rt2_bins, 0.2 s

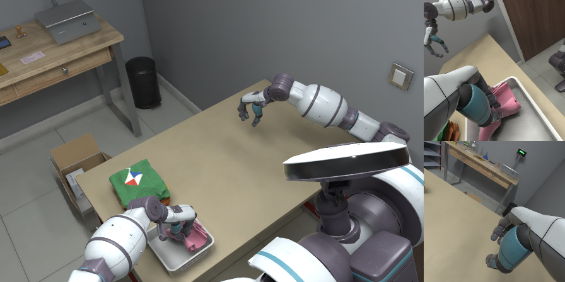R 779 -355 168, 3 10 -99, 100 6 4, 35, tips 22 30 153, 30 86 154, 6 86 155. L 560 166 81, 0 1 -100, 3 100 1, 0, tips 23 -39 154, 28 -59 153, 6 -57 153. Base. Camera -140 536 1307, 57 -42 -70, -63 -77 -5

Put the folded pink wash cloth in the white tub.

0 128 128 128 128 128 128 179 128 128 128 128 128 128 128 128 128 128 128 128 128 128 128 255 128 128 128 128 128 128 128 128 128 128 128 128
